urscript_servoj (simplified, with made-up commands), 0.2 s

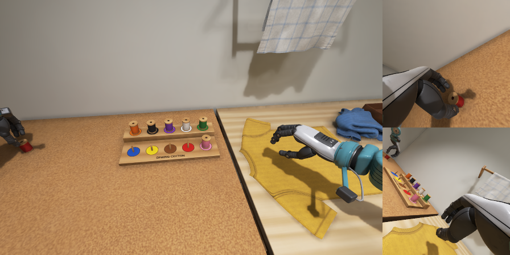R joints 108 82 -116 121 -20 -7 101, 545 -260 897, 49 33 -81, 67 46 59, 24, tips 15 27 124, 21 66 125, 4 66 125. L joints 89 67 -75 64 66 -57 32, 617 591 863, 0 -1 -100, -87 -50 0, 45, tips 15 -17 124, 21 -77 125, 4 -77 125. Torso joints 197. Base. Head 0 40. Camera 201 0 1259, 76 0 -64, 0 -100 0
right: servoj([1.8826, 1.4237, -2.0204, 2.1148, -0.3521, -0.1203, 1.7680])
right: rq_move(191)
right: set_thumb([0.015, 0.027, 0.124])
right: set_index([0.021, 0.066, 0.125])
right: set_middle([0.004, 0.066, 0.125])
left: servoj([1.5555, 1.1672, -1.3131, 1.1168, 1.1495, -0.9898, 0.5630])
left: rq_move(136)
left: set_thumb([0.015, -0.017, 0.124])
left: set_index([0.021, -0.077, 0.125])
left: set_middle([0.004, -0.077, 0.125])
set_torso([0.197])
set_base([0.000, 0.000, 0.0000])
set_head([0.0004, 0.7005])

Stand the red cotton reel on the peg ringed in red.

right: servoj([1.8882, 1.4242, -2.0250, 2.1161, -0.3480, -0.1206, 1.7646])
right: set_index([0.021, 0.067, 0.125])
left: servoj([1.5459, 1.1648, -1.3724, 1.1099, 1.1581, -0.9285, 0.5899])
left: rq_move(137)
left: set_middle([0.004, -0.076, 0.125])
